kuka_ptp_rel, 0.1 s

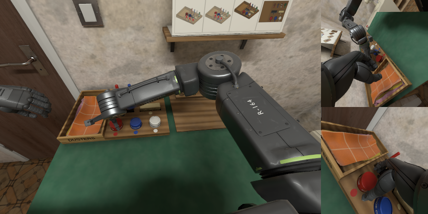R joints 98 6 -106 97 57 -68 88, 501 106 863, 0 0 -100, 97 25 0, 73, tips 13 -3 105, 17 82 105, 3 82 105, -11 82 102, -23 81 89. L joints 94 78 -78 105 123 -77 -72, 455 300 1001, 28 -2 -96, 9 100 1, 19, tips 16 -28 105, 18 -60 105, 3 -60 105, -10 -61 102, -23 -62 92. Torso joints 625. Base. Head -12 46. Camera 133 -14 1296, 68 -14 -72, -20 -98 0

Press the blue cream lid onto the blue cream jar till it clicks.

R: PTP_REL {A1 0.76, A2 1.64, A3 0.01, A4 1.36, A5 0.47, A6 0.14, A7 -0.44}
R: GRIP(72.8)
L: GRIP(18.4)
